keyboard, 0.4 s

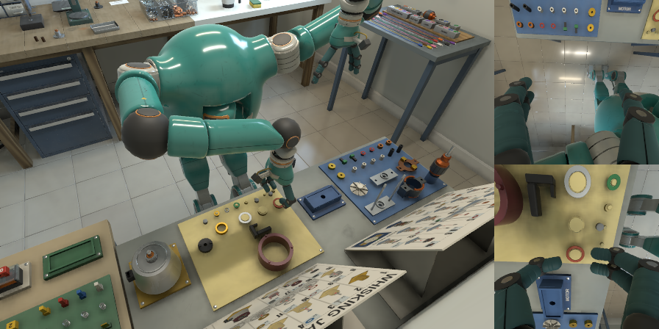R 90 660 507, -1 100 0, -54 0 84, 38, tips 0 -29 130, 12 27 131, -12 26 131. L 273 435 803, 0 100 0, -89 0 -46, 126, tips 0 75 145, 12 -74 147, -12 -74 147. Base. Camera 709, 1 72 69, 100 -1 0

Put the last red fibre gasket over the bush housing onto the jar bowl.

R> d8 f11 w6 x1
